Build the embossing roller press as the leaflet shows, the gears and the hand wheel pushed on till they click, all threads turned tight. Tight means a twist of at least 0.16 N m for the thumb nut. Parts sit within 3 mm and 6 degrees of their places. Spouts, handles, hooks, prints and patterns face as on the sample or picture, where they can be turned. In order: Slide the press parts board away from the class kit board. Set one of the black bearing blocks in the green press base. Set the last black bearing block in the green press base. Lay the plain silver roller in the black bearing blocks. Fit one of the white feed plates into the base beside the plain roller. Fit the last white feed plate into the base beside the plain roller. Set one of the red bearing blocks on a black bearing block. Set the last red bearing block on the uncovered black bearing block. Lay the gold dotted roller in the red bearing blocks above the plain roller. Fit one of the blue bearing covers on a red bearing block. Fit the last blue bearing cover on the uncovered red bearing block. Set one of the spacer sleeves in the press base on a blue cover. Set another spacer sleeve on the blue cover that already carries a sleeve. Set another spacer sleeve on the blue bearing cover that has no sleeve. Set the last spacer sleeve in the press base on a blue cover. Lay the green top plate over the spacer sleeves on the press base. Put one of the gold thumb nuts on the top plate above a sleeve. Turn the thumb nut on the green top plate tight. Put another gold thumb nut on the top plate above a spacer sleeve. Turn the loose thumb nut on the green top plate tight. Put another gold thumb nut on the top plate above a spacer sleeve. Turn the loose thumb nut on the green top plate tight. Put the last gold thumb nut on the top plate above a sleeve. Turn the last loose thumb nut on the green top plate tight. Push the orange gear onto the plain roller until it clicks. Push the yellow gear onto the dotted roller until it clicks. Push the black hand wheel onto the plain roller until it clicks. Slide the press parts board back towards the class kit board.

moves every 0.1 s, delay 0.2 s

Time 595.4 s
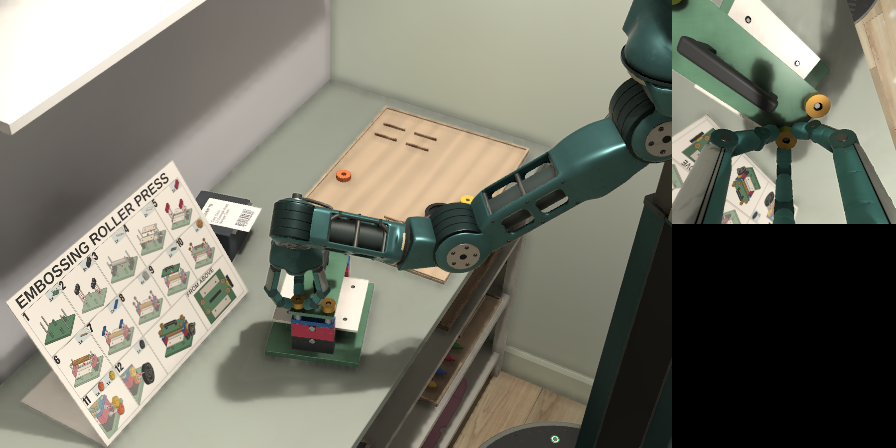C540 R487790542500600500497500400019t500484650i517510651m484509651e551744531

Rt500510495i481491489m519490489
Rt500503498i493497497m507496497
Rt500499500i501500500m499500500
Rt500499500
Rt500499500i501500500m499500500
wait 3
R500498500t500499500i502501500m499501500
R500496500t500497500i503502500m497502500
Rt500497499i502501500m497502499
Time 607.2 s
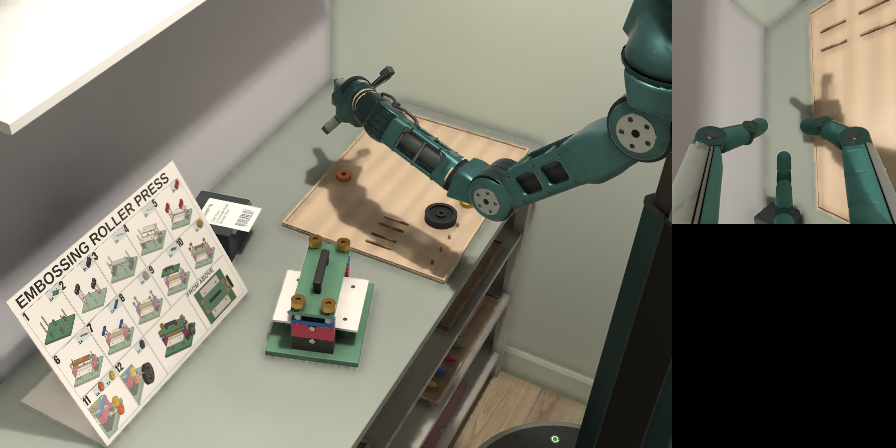C540 R506778668472571564527570434045t500469653i527515652m473515652e575755575

R500500499
hold
R500504500e500505500
R500511500e500512500
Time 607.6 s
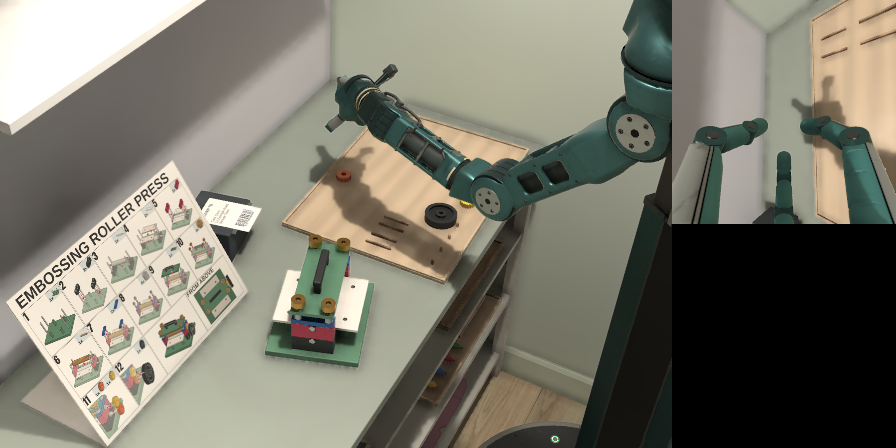C540 R507778669472570566527571435045t500469653i527515652m473515652e576755576

R500520500e500519500
R500525500e500522500
R500528500e500523500
R500526500e500523500
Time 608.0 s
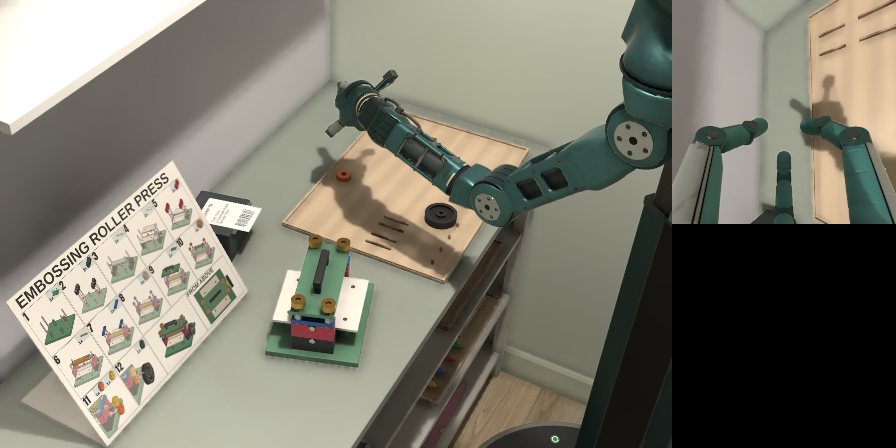C540 R507783669472570565527571435045t500469653i527515652m473515652e576759576

R500523500e500523500
R500521500e500522500
R500520500e500521500
R500520500e500521500
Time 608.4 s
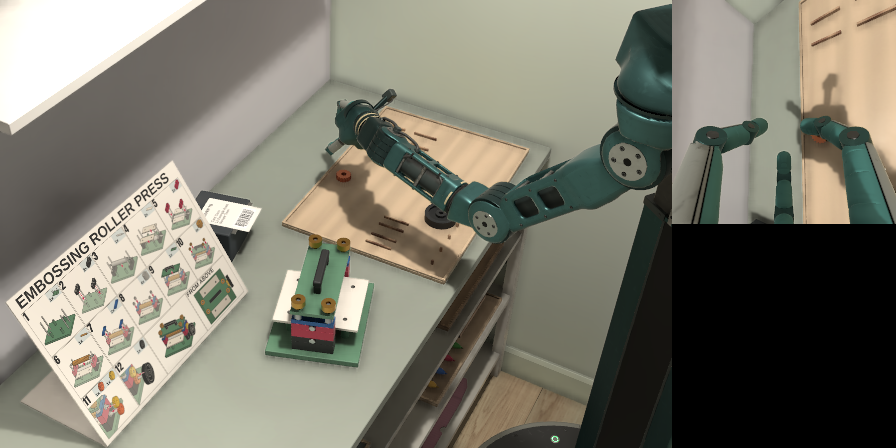C540 R507793669473570565527571435045t500469653i527515652m473515652e576769575

R500516499e500521500
R500509499e500516500
hold
R500500500
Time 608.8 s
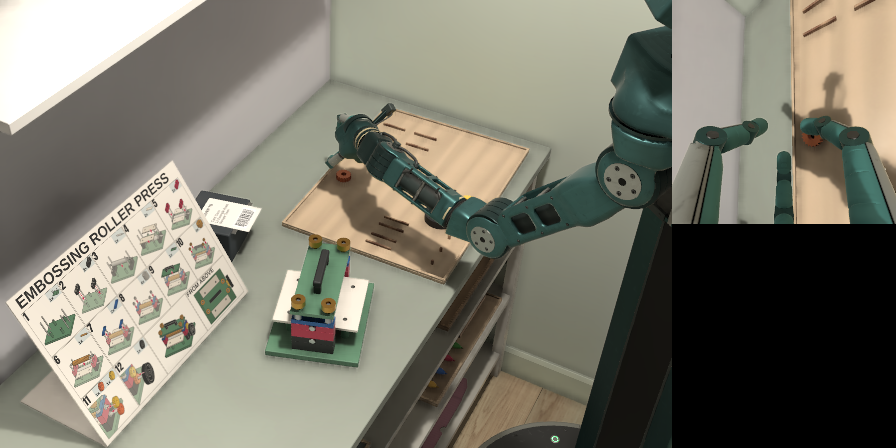C540 R507802669473570566527571435045t500469653i527515652m473515652e576778575

hold
hold
R500502500
R500509502500499499500
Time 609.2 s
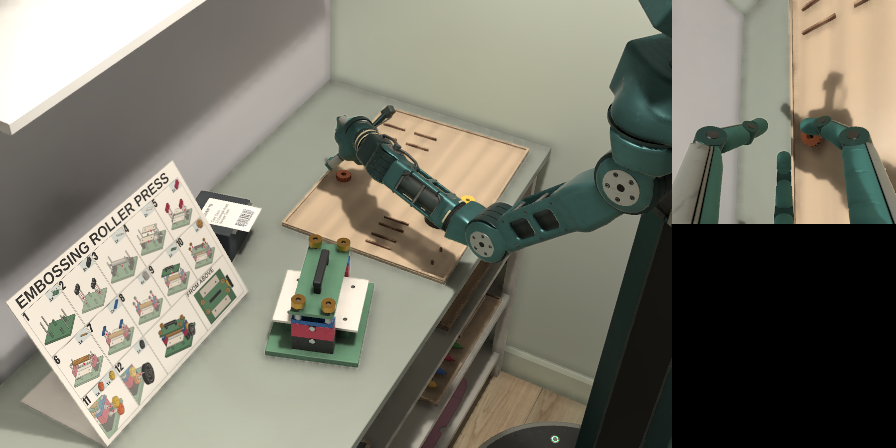C540 R507803669472570566527571435045t500469653i527515652m473515652e576780575

R500517503
R500522502
R500523501
R500520500
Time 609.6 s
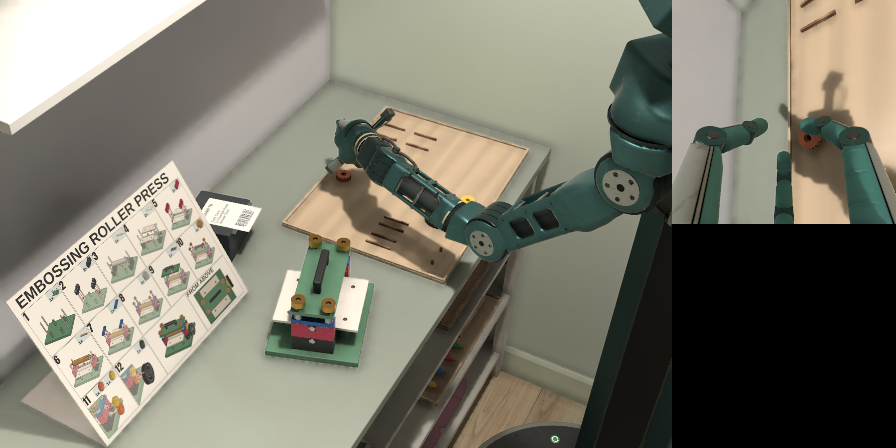C540 R507806670473571565528571435045t500469653i527515652m473515652e576779576

R500517499t500503500i498499500m502499500
R500511499t500509500i494496500m507496500
R501505498t500506500i495497500m505497500
Rt500505498i494496498m506496498
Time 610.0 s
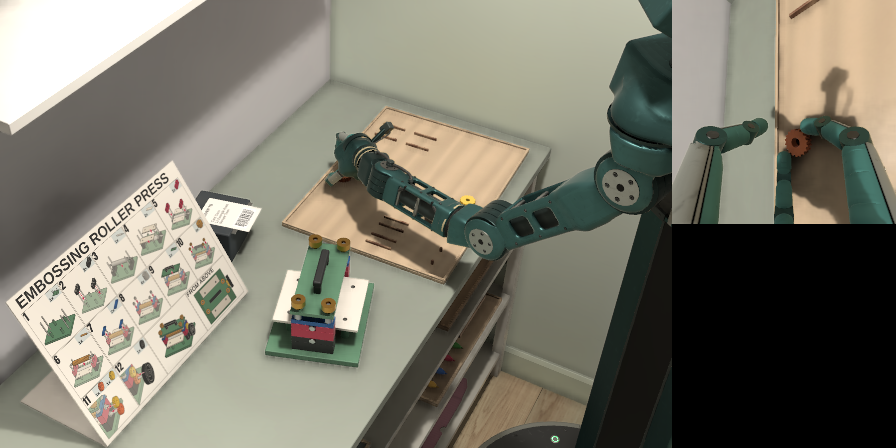C540 R507814670473571565528571435045t500469653i527515652m473515652e576779576

Rt500510495i487493494m513492494
R500499500t500515493i480489490m520488490
R500495500t500513494i480489490m520489489
R500489500t500507497m519489490
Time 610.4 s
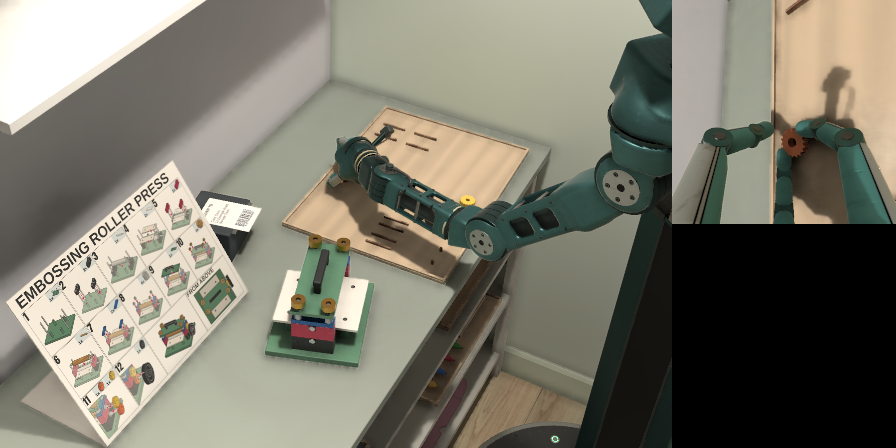C540 R507816670472570565528571435029t500479651i521512651m479512651e576779576

R500487500
R500485500t500500501
R500486500
R500491500
